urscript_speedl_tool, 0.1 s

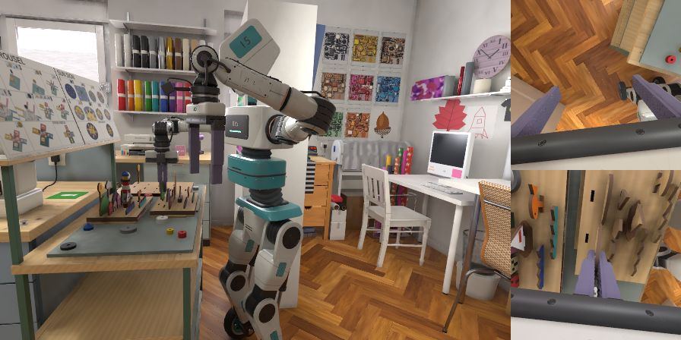R -392 301 1188, 0 100 1, 99 0 15, 5. L -119 128 670, 0 100 0, -53 0 85, 128. Base. Camera 416, 1 17 99, 100 -4 0

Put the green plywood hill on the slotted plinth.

speedl(in_tool([-0.031, 0.007, 0.082, 0.00, 0.00, 0.00]), a=5) # right
rq_move(255) # right
speedl(in_tool([0.000, 0.000, 0.000, 0.00, 0.00, 0.00]), a=5) # left
rq_move(0) # left
set_base([0.000, 0.000, 0.00])
